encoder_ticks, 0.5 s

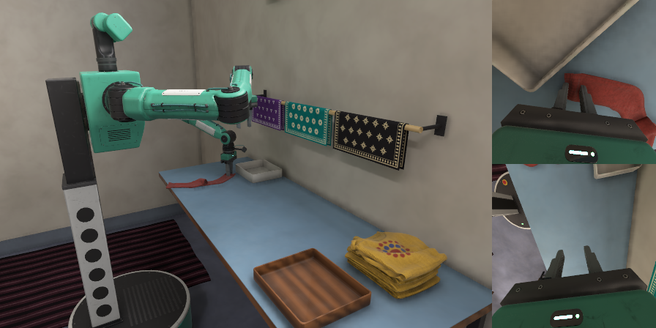R joints 89 49 -77 110 -86 101 -29, 544 -228 364, 1 1 -100, 100 1 1, 40. L joints 70 27 -100 77 75 -68 4, 627 143 14, 0 0 -100, -78 -63 0, 23. Torso joints 738. Base. Camera -67 -1464 637, 42 85 -31, 89 -45 -3
3063,2604,1169,3301,1064,3194,1720,40,2841,2351,913,2926,2906,1274,2094,23,738,0,0,2048

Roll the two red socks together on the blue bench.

3063,2603,1169,3299,1065,3195,1719,40,2837,2349,911,2930,2903,1272,2102,11,738,0,0,2048
